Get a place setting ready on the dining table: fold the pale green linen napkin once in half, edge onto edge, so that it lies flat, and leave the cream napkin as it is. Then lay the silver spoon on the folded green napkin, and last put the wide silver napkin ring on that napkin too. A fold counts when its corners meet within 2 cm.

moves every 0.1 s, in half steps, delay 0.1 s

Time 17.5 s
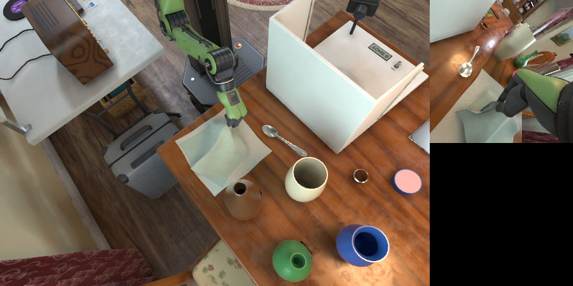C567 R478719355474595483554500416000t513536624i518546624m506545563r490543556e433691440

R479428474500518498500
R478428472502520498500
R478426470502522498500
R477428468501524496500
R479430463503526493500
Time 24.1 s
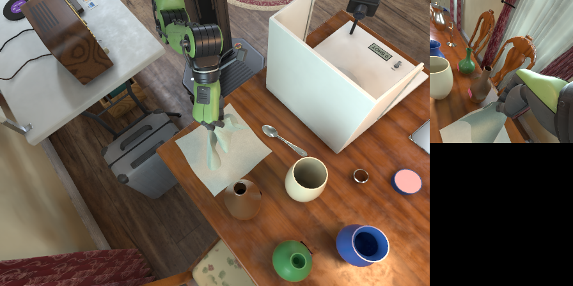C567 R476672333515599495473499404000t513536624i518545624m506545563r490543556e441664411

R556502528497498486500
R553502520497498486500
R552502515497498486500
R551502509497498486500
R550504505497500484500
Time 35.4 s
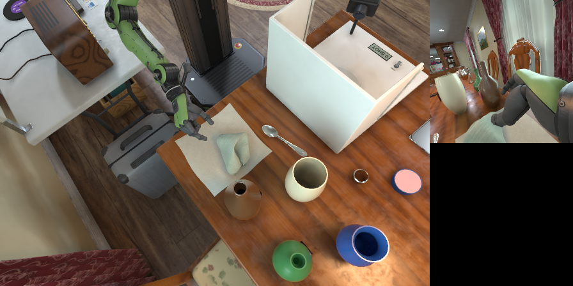C567 R459708345571559462474472408034t515513624i515580625m506543574r490540566e388680445

hold
hold
R500502502
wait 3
R504500487498504502500
R507500470498506509500
R509500453496510513500
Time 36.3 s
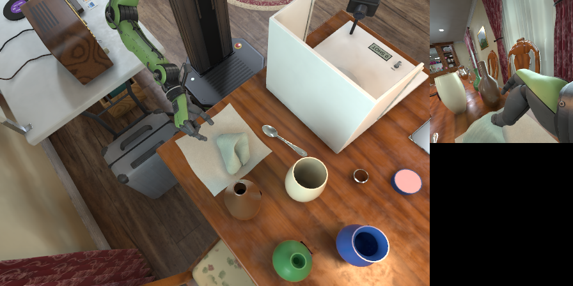C567 R459708344570560461474471408034t515513624i515580625m506543574r490540566e389680445

R511500441499514518500
R514500434500514522500
R518498433503514526500
R519498437507512527500
R519496441512510528500
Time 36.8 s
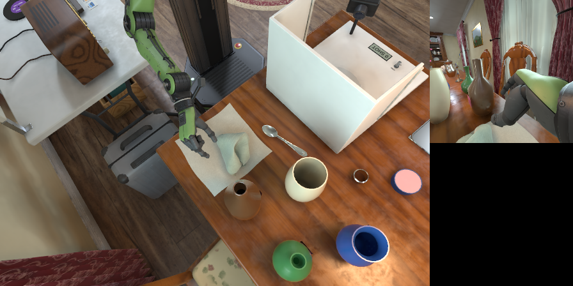C567 R462709329554570454469466411034t515513624i515580625m506543574r490540566e406684436

R518496448516508530500
R520494455520506529500
R524494467525504526500
R526494477529502523500
R528496488530498521500
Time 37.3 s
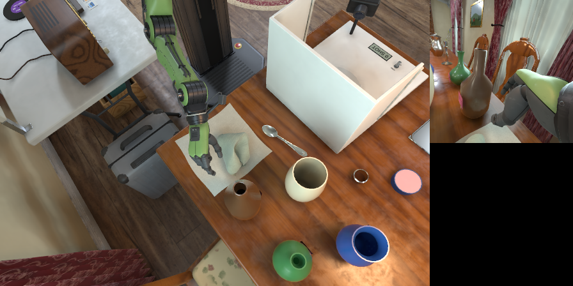C567 R467709316531588465472473408034t515513624i515580625m506543574r490540566e427679423

R530496498530496519500
R532496508532494516500
R536494516534492516500
R541492525533490514500
R544488528533486512500
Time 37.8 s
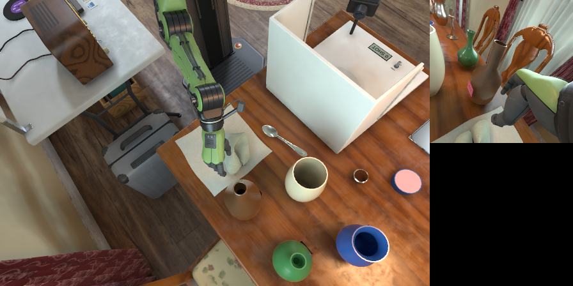C567 R475708318516598493479497402034t515513624i515580625m506543574r490540566e443667413

R548484527529480511500
R549478523522476510500
R540482519516478509500
R529486513509482506500
R516492507505490503500
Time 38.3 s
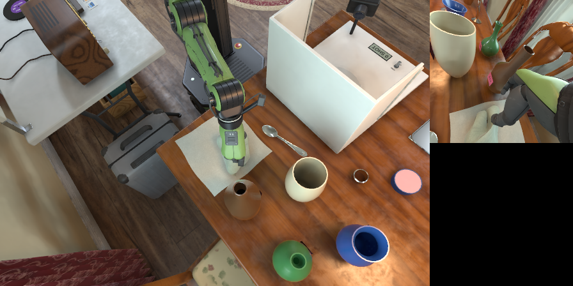C567 R487704325505598518495519402034t515513624i515580625m506543574r490540566e455653408

hold
hold
hold
R502506502496488503500t500508500i499492500
R505512507491476508500t501504500i500496500
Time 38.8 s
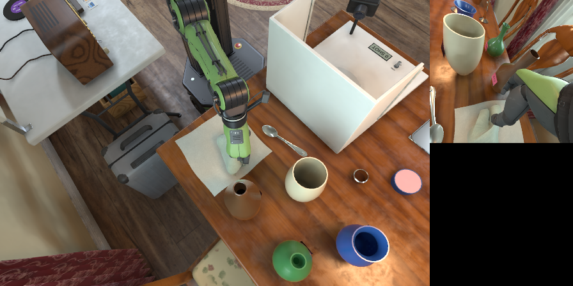C567 R489703326502598520500520402033t515513624i515580625m506543574r490540566e457651408

R507518513488470510500t501516498i501484498m500500498r500500498
R505520517486470511500t500503500i500496500m500501500r500499500
R504522522484468511500t500502501i500497501r500500501
R505524524484468511500t500504500i500496500r500500501
R503524526484470511500t501519495i502481495m500500497r500501498
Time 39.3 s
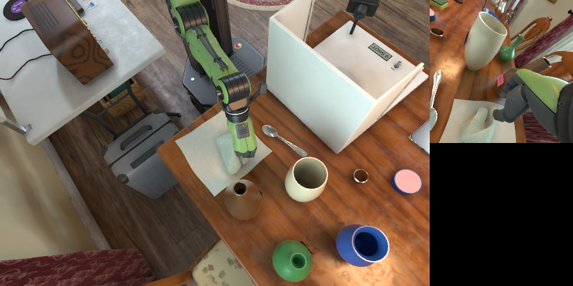C567 R489709330488599506526509404020t515523624i515570625m506544574r490540566e454663413

R503524528482470512500t499500500i500501500m500499500r500500501
R504522530481470510500t499494501r500500501
R504522530482470512500m500500502
R504522532482470512500i499504501
R502524532482470512500
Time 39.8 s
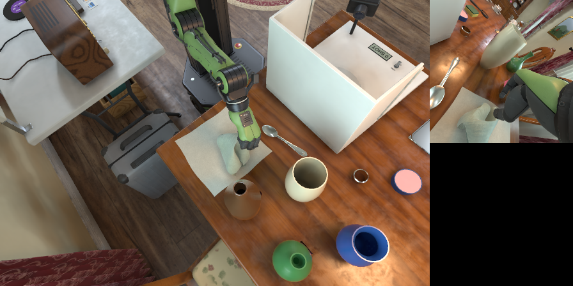C567 R490714336479597485552498414017t515524624i516569625m506543574r490540566e448677424

R502524532482470512500
R502522534482470512500
R501522535482472512500
R501522535482472512500
R501522536480472514500
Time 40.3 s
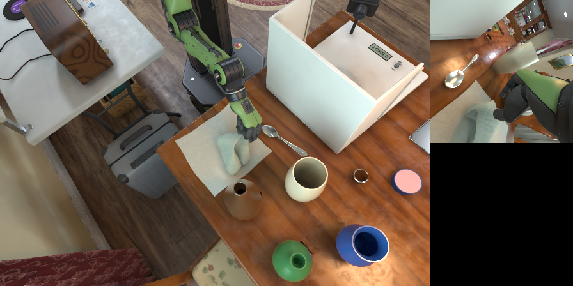C567 R490720344476590463573492433018t514524624i515570626m506544574r490540566e442688435

R503522538480472514500
R503524538480472514500
R501522536480472514500
R501520535478474514500
R500518533478476514500
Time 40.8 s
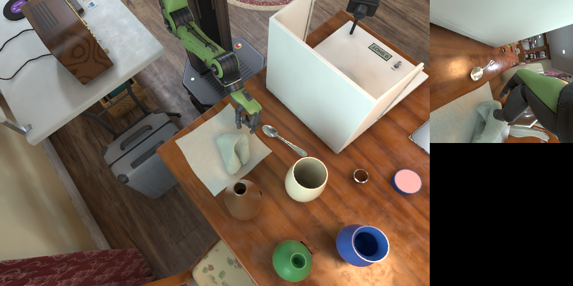C567 R490725353477577441589492456018t514524624i515570626m506544574r490540566e435695447

R501514526482478514500
R501510518486484511500
R502504510493492505500
hold
R500500500500500500500
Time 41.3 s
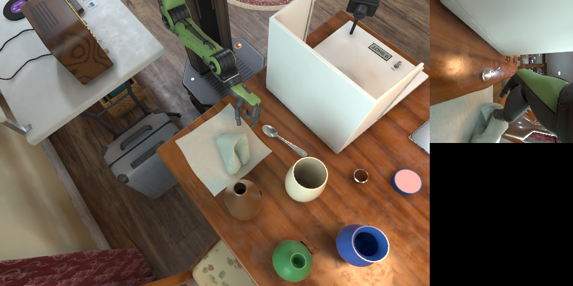C567 R490728358481567428595496470018t514524624i515570626m506544574r490540566e431698455

hold
R500502498498498502500t501496500i500503500
R499512496493494505500t501495500i500505500
R498522492485488509500
R496528489483488509500
R497526486483490509500t500499500
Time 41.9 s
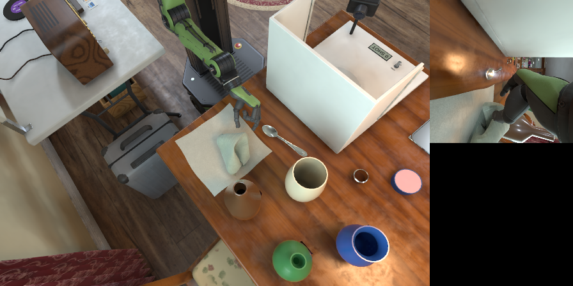C567 R490731357482561423597498476025t515519624i515575626m506544574r490540566e431698456

R497522484489494506500
R497516484494498503500
R497512482
R497512482498500502500
R497514482
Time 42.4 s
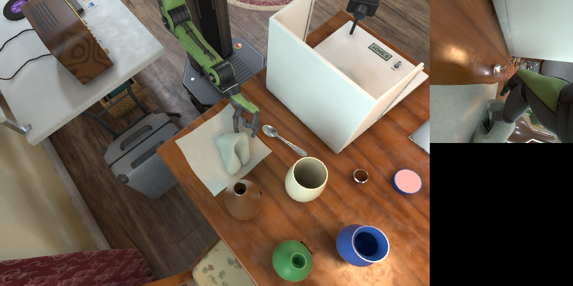C567 R489735352482555418598501479026t515519624i515575626m506544574r490540566e432698454

R497512484500502500500
R498506490
hold
hold
Rt500504500i500495499
Rt500505500i500494499
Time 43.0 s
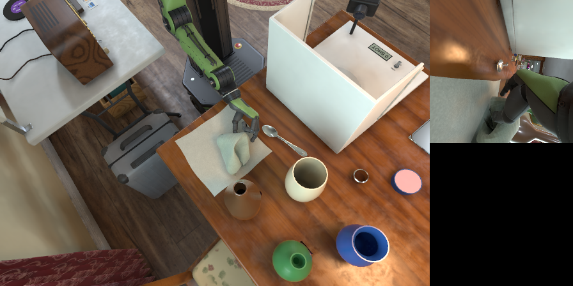C567 R488737349481554418598501478026t515519624i515575626m506544574r490540566e433697451

Ri500495500
Rt500504500i500496500
Ri500496500
Rt500503500i500496500
Rt500504500i500496500
Ri500496500
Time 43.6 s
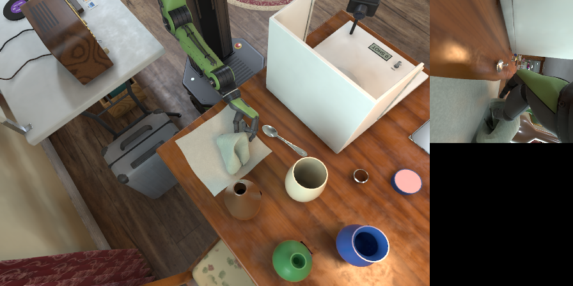C567 R488737349481554418598501478015t516526624i515567625m506544574r490540566e433697451

Rt500504500i500496500
Rt499504500i500496500
Ri500495500
Rt499504500i500495500
Rt500504500i500495500
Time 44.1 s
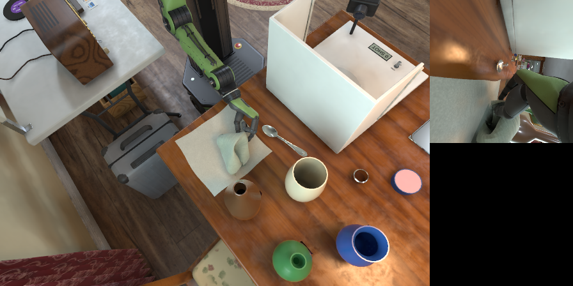C567 R488737349481554418598501478006t515531624i516561625m506544574r490540566e433697451

Rt500504500i500495500
Rt500504500i500495500
Rt500504500i501495500
Rt500504500i501494499
Rt500504500i501494499
